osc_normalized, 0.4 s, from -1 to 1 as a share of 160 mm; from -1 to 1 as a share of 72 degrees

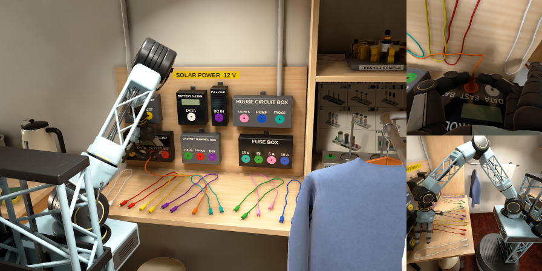R 732 136 106, 21 -3 -98, -19 98 -7, 15, tips 0 -20 158, 30 119 162, 0 18 160, -30 119 162. Base. Camera -755 -720 836, 87 34 -35, 35 -94 -5

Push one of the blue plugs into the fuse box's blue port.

[-0.261, -0.118, 0.201, 0.004, 0.000, 0.011, 0.76, 0.000, 0.008, 0.001, 0.000, 0.011, -0.011, 0.000, -0.007, 0.001, 0.000, 0.010, -0.010, -0.002, 0.000, 0.000]
